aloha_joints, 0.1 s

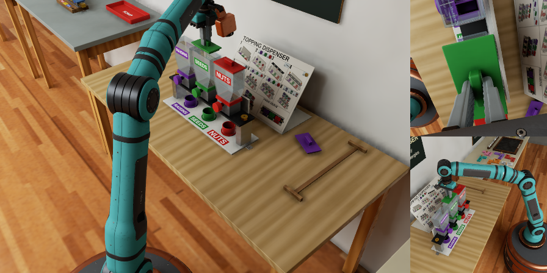R joints -34 17 63 0 100 121, 682 423 372, 0 0 -100, 100 5 0, 13. Base. Camera -52 -683 1000, 41 65 -64, 83 -56 -4
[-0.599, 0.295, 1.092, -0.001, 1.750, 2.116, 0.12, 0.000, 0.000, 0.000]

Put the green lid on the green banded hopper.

[-0.598, 0.292, 1.107, -0.001, 1.738, 2.116, 0.00, 0.000, 0.000, 0.000]
